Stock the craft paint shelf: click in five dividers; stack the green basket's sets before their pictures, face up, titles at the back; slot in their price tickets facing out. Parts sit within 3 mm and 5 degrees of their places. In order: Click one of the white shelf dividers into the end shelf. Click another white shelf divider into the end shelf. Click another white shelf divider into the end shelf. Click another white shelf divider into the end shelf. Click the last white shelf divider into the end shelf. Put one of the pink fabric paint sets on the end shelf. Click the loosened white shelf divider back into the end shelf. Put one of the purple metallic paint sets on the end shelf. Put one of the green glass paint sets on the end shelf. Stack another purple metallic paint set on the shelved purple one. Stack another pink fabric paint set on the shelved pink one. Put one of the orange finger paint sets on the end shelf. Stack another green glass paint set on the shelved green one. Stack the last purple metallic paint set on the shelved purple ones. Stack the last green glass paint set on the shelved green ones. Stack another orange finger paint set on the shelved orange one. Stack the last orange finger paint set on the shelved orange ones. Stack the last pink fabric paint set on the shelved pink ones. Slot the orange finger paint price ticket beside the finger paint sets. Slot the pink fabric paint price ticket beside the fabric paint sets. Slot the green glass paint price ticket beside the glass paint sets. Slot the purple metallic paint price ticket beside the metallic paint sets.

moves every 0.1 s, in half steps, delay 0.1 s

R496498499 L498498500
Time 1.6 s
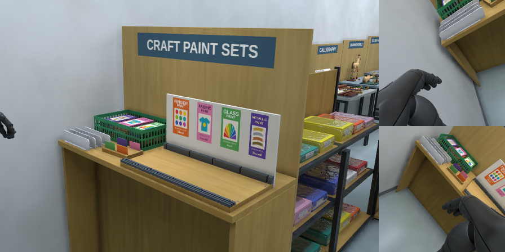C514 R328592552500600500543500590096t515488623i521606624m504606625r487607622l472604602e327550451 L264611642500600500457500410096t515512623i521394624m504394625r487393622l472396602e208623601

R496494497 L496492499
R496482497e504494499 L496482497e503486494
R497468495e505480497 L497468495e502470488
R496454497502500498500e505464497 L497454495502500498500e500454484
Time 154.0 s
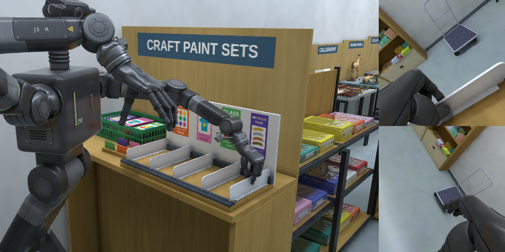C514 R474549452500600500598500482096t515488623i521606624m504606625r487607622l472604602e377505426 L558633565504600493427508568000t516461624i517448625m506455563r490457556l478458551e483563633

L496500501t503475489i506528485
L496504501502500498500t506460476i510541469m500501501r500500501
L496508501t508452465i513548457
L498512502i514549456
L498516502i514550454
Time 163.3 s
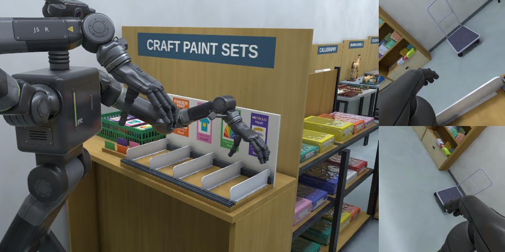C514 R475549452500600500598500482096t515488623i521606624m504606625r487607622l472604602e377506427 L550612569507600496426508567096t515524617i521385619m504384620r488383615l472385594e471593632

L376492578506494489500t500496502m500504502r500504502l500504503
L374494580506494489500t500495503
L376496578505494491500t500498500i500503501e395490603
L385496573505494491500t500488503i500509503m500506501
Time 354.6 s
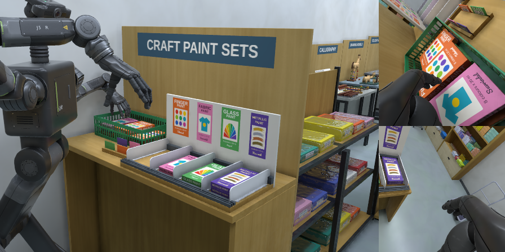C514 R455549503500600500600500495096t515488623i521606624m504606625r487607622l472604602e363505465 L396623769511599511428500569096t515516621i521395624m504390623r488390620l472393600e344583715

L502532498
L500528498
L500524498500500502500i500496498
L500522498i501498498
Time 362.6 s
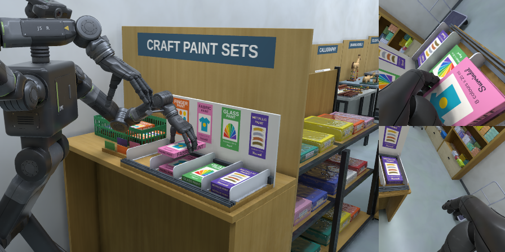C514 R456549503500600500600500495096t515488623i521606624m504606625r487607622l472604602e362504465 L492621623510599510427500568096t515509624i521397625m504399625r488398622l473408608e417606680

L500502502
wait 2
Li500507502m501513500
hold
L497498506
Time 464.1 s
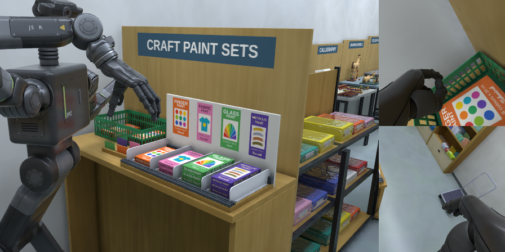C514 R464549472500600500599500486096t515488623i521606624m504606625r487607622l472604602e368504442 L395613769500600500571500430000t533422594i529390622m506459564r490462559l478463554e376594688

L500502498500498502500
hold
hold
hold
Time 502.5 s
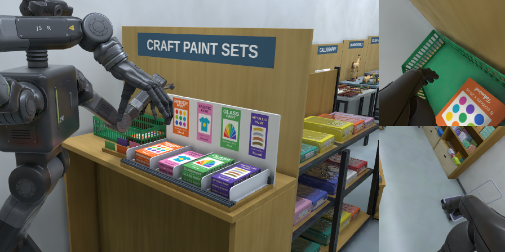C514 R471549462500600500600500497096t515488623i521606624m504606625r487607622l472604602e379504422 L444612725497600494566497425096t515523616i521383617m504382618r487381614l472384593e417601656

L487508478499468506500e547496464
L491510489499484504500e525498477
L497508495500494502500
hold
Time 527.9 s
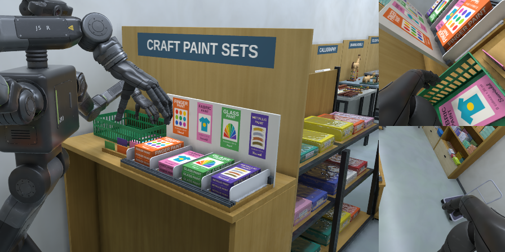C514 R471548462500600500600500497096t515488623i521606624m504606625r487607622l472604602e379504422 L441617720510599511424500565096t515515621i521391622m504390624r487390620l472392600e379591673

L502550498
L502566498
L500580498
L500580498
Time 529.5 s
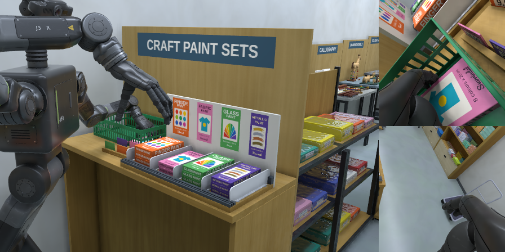C514 R471549462500600500600500497096t515488623i521606624m504606625r487607622l472604602e379504422 L441645720510599511426500567096t515515621i521391622m504390624r487390620l472392600e381597669

Lt500490503i500510503m500511501r500510502l500509506
Lt500489503i500499500m500511502r500511502
L502500500t500498500i500501500m500497499r500502500l500501501
Lt500495501i500501500m500496500
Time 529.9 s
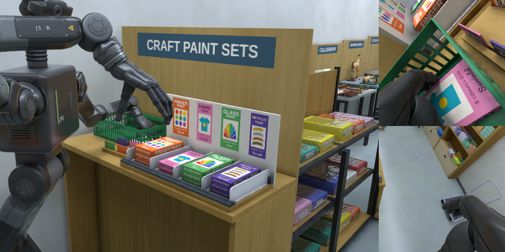C514 R471549462500600500600500497096t515488623i521606624m504606625r487607622l472604602e379504422 L441645719510599511426500567096t516510623i521393623m504398625r487398621l472400605e381597669

Lt499494502i500505502m500499501r500501500
Lt499491503i500505502r500503501l501500500
Lt499486504i500510504m500507501r500504501l501504502
Lt500484503m500507500
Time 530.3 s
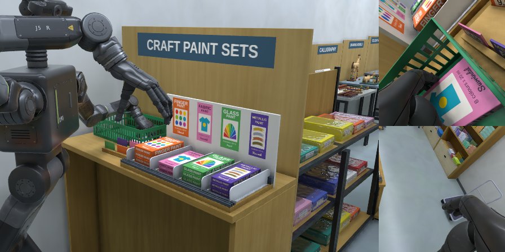C514 R471549462500600500600500497096t515488623i521606624m504606625r487607622l472604602e379504422 L441645720510599511426500567096t515510624i521394624m504396626r487397621l472398604e381597669

Lt500483504i500511503r500503501l500504502
Lt500481504
Lt500480503i500511503
L500498498t500478504
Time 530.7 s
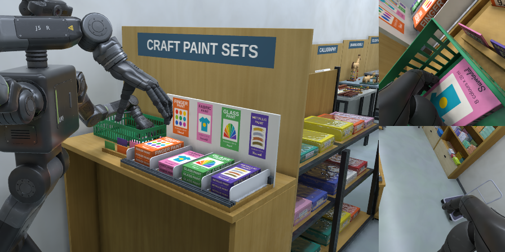C514 R471549462500600500600500497096t515488623i521606624m504606625r487607622l472604602e379504422 L441645720510599511426500567096t515510624i521395624m504398625r487397622l472403606e381597669

L500496498
L502488498t501479504i500512504m500506501
L502480498
L502474498
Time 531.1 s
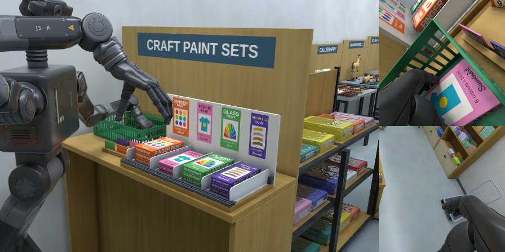C514 R471549462500600500600500497096t515488623i521606624m504606625r487607622l472604602e379504422 L441644720510599511426500567096t515509624i521394624m504397625r487397622l472403606e381597669

L501474496
L503480496
hold
hold
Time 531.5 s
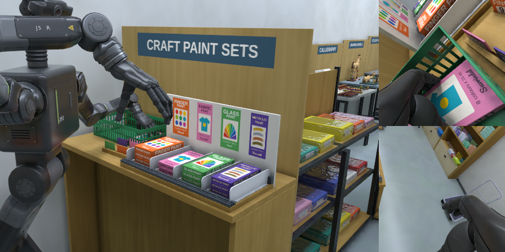C514 R471549462500600500600500497096t515488623i521606624m504606625r487607622l472604602e379504422 L441640719510599511426500567096t515510623i521395624m504398626r487398622l472403606e380596669

hold
L500486498
L500470498
L500446498
L502424498
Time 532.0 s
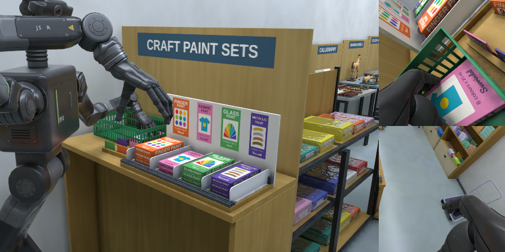C514 R471549462500600500600500497096t515488623i521606624m504606625r487607622l472604602e379504422 L441638720510599511426500567096t515510623i521395625m504398626r487398622l472403606e380596670

L503404496
L501394492t500478504i499510503m500504500r501501500
L499406476t500486502i500507502m500503500r500501500l500499500e478474513
L500428454t500495500i500502500e458482508
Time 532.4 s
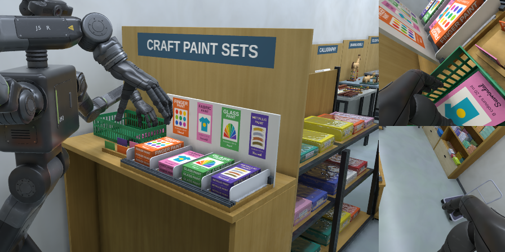C514 R471549462500600500600500497096t515488623i521606624m504606625r487607622l472604602e379504422 L441621719511599511426500567072t515492628i521407628m504402626r487399622l472403606e379592673

L500458423498500500500t500517497i500491498m500500499r500500499e448504493
L500482437t500516496i500495497r500502499
L500494468t500510499i500496499m500501500
L503498494498500500500t500507498i500497499m500499500r500501500
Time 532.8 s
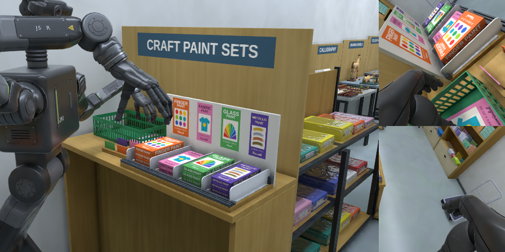C514 R471548462500600500600500497096t515488623i521606624m504606625r487607622l472604602e379504422 L440611708511599511426500567082t515499626i521402626m504403625r488400621l472403606e371591672

Lt500502499i500499499m500499500r500501500
L502498498500500500500t500496500i500502500m500501500
Lt500497500i500501500m501500500r500499500l500497499
L500496498t500504499i500495499m500495499r500494500l500494497
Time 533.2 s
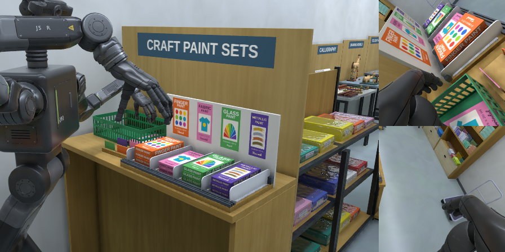C514 R471549462500600500600500497096t515488623i521606624m504606625r487607622l472604602e379504422 L441611707511599510426501567086t515503625i521402626m504403625r488402621l472403606e371591672

L502496498t500512498i500491498m500489499r500491499l500492495
L502494498t500513497i500491497m500489499r500491499
L502494498l500496497
Li500498499l499496497
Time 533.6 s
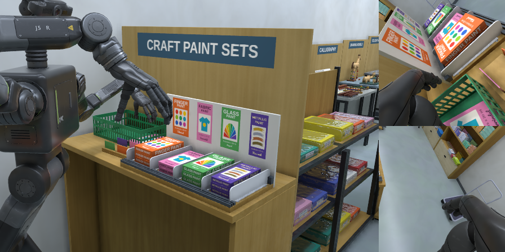C514 R471549462500600500600500497096t515488623i521606624m504606625r487607622l472604602e379504422 L440610707511599511426501567096t515512623i521394624m504394625r488394621l473398603e371591672

hold
L502498498
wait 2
L504494503t500501499i500498499m500499499r500498499l499496497
L505490511500496500500
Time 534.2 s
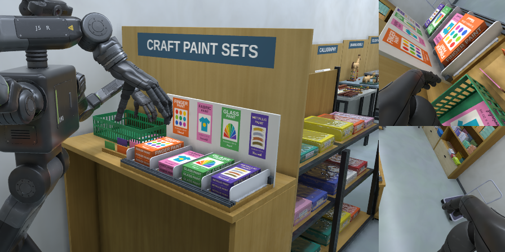C514 R471549462500600500600500497096t515488623i521606624m504606625r487607622l472604602e379504422 L440610707511599511426501567096t515514622i521392623m504391624r488391620l473397603e371591672

L506494529502492500500l500497498
L507502549502488500500
L508514560502486500500
L508524560502486500500t500501500
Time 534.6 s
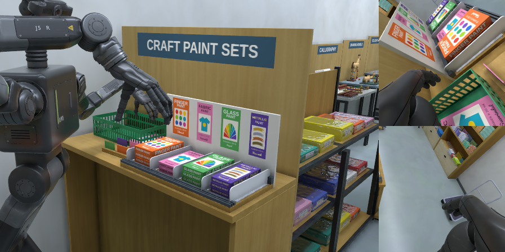C514 R471549462500600500600500497096t515488623i521606624m504606625r487607622l472604602e379504422 L441609713511599511423501564096t515515621i521390622m504390623r487389620l473396602e372589674

L506524541502488500500l499497498
L505518523
L503508506
L502502500
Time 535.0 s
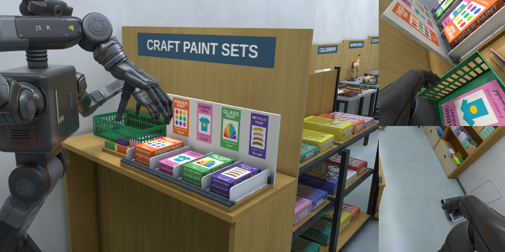C514 R471548462500600500600500497096t515488623i521606624m504606625r487607622l472604602e379504422 L442614722509599512418500557096t515516621i521390622m504390623r487389620l473396602e375586675

hold
hold
hold
L502500498500508500500
L501504496500516500500
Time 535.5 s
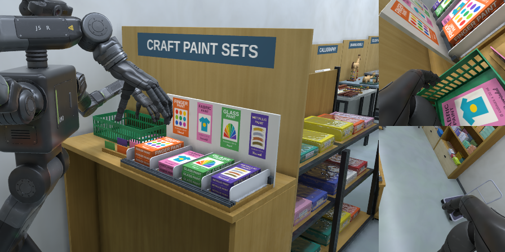C514 R471549462500600500600500497096t515488623i521606624m504606625r487607622l472604602e379504422 L442615723509599513418500558096t515516621i521390622m504390623r487389620l473396602e375586675

L501512496500526500500
L500524498500528502500
L502548498500522502500
L502572498
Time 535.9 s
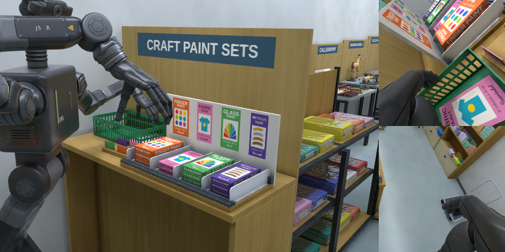C514 R471549462500600500600500497096t515488623i521606624m504606625r487607622l472604602e379504422 L442617722511599511428500569096t515516621i521390622m504390623r487389620l473396602e378584677

L503588496
L502586498500500500500
L500572498
L500554498
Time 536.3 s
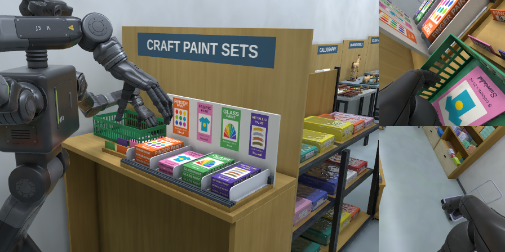C514 R471549462500600500600500497096t515488623i521606624m504606625r487607622l472604602e379504422 L442633722511599510431500572096t515516621i521390622m504390623r487389620l473395602e380587675

L502538498
L502528498
L502520498
L500516498
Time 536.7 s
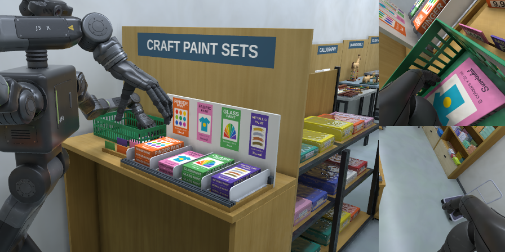C514 R471549462500600500600500497096t515488623i521606624m504606625r487607622l472604602e379504422 L442643722511599510431500572096t515516621i521390622m504390623r487389620l473395602e382590674

L500508498
hold
hold
hold
hold
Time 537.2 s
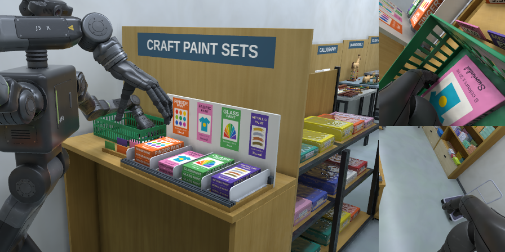C514 R471549462500600500600500497096t515488623i521606624m504606625r487607622l472604602e379504422 L442645722511599510431500572096t515516621i521390622m504390623r487389620l473395602e383590673

Lt500494503i500505503m500505502r500506502l499505503
L502498500t500489503i500511503m500511502r500511502
Lt500489503i500512503m500511502r500511502
L500498500t500498500i500501500m500497499r500502501l500498499
Lt499494501i500498500m500495499r500498500
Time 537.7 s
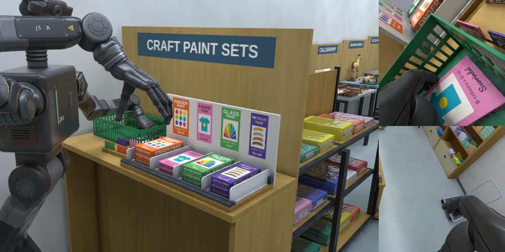C514 R471549462500600500600500497096t515488623i521606624m504606625r487607622l472604602e379504422 L442645723511599510431500572096t516511623i521398624m504398625r487398621l472400605e383590674

Lt499491502i500499500m500499500r500501500l500498499
Lt500486504i500509503m500506501r500501500l500504502
Li500512504m500507501r500503501
Lt500486504r500504501
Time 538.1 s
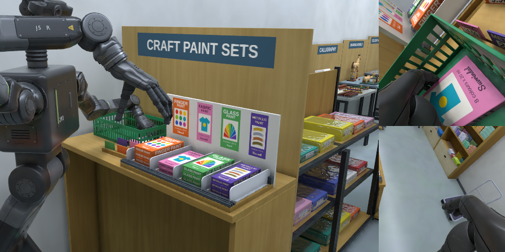C514 R471548462500600500600500497096t515488623i521606624m504606625r487607622l472604602e379504422 L441645723511599510431500572096t515509624i521394624m504396625r487396621l472400605e383590674

Lt500483503i500511503r500503501
Lt501481504i500512503r500502500
Li500511503r500501500
hold
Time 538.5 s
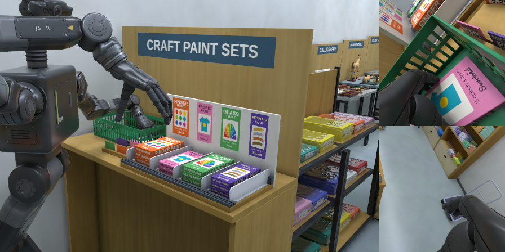C514 R471549462500600500600500497096t515488623i521606624m504606625r487607622l472604602e379504422 L441645723511599511431500572096t515512622i521395624m504397625r487397622l472402606e383590674

hold
L502500498
L502496498t501481504r500503501
L502488498t500480504i499513504m500505501r500504501
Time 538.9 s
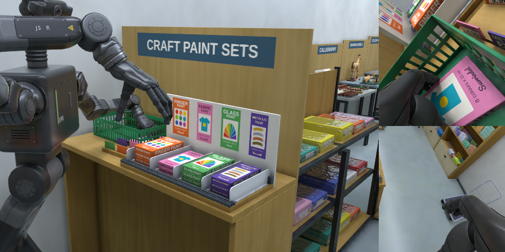C514 R471549462500600500600500497096t515488623i521606624m504606625r487607622l472604602e379504422 L441645723511599511431500572096t515509624i521394624m504397625r487397621l472402606e383590674

L502480498t500479504
L502474498t499478504i499514504m500506501
L501474496t499476504i500515504
L501480496
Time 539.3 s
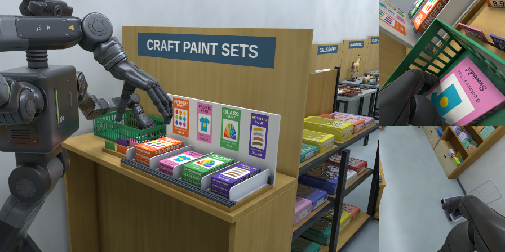C514 R471549462500600500600500497096t515488623i521606624m504606625r487607622l472604602e379504422 L442642723511599510431500572096t516510624i521394624m504397626r487397622l472402606e382590674

hold
hold
hold
L502484498
L502468498
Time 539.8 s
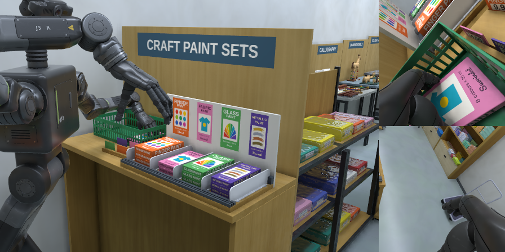C514 R471548462500600500600500497096t515488623i521606624m504606625r487607622l472604602e379504422 L441640723511599510431500572096t516509624i521395624m504397626r487397622l472402606e381589674

L502442498e486480510
L500420498
L501400496
L501394490
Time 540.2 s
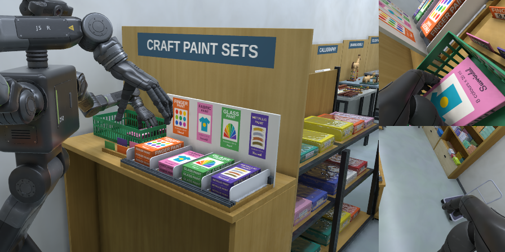C514 R471549462500600500600500497096t515488623i521606624m504606625r487607622l472604602e379505422 L441631723511599511431500572096t516509624i521395624m504397626r487397622l472402606e379586676

L500406470498500500500
L498434443498498500500
L494468410496496499500
L493496386496494499500e439556459
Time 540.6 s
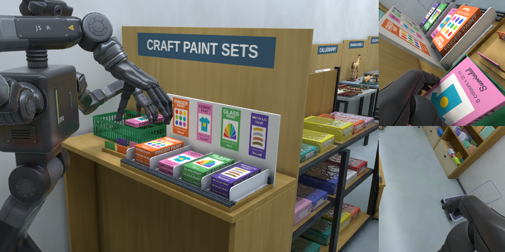C514 R471549462500600500600500497096t515488623i521606624m504606625r487607622l472604602e379505422 L441613717511599510431501572096t516509624i521395624m504397626r487397622l472402606e376585676

L492514368496494499500e428556452
L495520360496494499500t498477503r501504501e435554447
L507518360494494499500
L525514364
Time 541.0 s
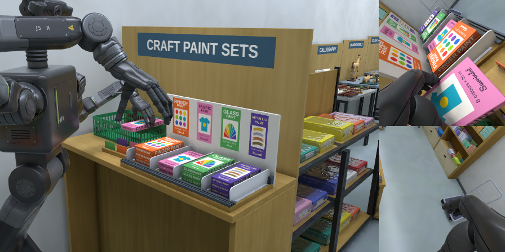C514 R471549462500600500600500497096t515488623i521606624m504606625r487607622l472604602e379505422 L439615693511599509428502569096t515509624i521395624m504397626r487397622l472402606e363596667

L546508367498498502500
L564502371498498502500t500478503
L576496375500498502500
L583494378
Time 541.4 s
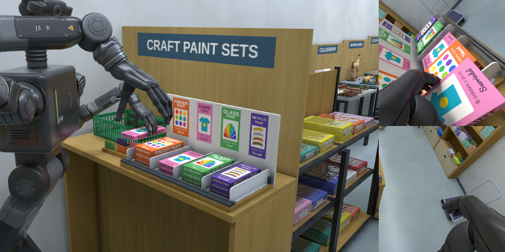C514 R471549462500600500600500497096t515488623i521606624m504606625r487607622l472604602e379504422 L446617667510599508426502567096t514508624i521395624m504398626r488397622l472402606e362603661

L588494385500500502500
L596496390
L606496401e608488519
L615498413500502500500t501478503i499514503r500504501e624494505
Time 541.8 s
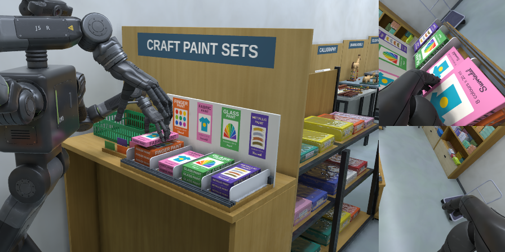C514 R471549462500600500600500497096t515488623i521606624m504606625r487607622l472604602e379504422 L463616644508599508425500567096t515508624i521395624m504398626r488397622l472402606e375602665

L615504425
L606510434500504498500
L584516449
L559518466
